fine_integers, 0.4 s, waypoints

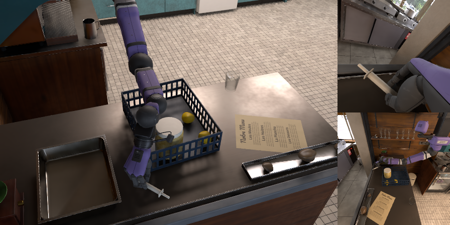R 759 -113 74, 11 9 -99, 74 -68 2, 11, tips 15 31 121, 24 58 122, 7 56 123, -8 28 65, -17 31 57. Base. Camera 1417 -253 1008, -70 24 -67, 31 95 1
75937,-11270,7438,-28357,-12464,-2051,1118,1478,3101,12148,2354,5823,12201,682,5616,12292,-803,2847,6507,-1708,3103,5678,0,0,0

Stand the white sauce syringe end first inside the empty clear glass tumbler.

75560,3595,10535,-26697,-18987,-1207,0,1535,4290,11752,2226,5440,12124,543,4906,12006,-820,2829,6465,-1630,3030,5770,12,0,0
